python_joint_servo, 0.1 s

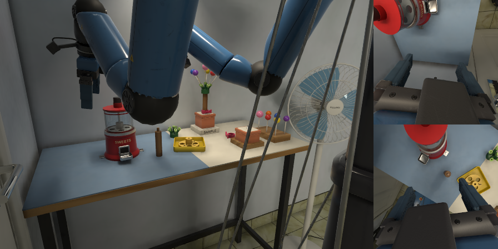R joints -29 17 108 0 -106 0, 515 22 257, 29 16 -94, 48 -88 0, 94. L joints 2 12 118 0 -112 -121, 526 229 262, 31 1 -95, -83 48 -26, 94. Torso joints 845. Camera -177 426 373, 75 -59 -28, -62 -79 -1
right.servo_j([-0.500, 0.300, 1.892, -0.001, -1.857, -0.002])
right.gripper.move(0.094)
left.servo_j([0.027, 0.202, 2.058, -0.003, -1.948, -2.104])
left.gripper.move(0.094)
torso.move(0.845)

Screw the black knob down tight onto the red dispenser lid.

finish()
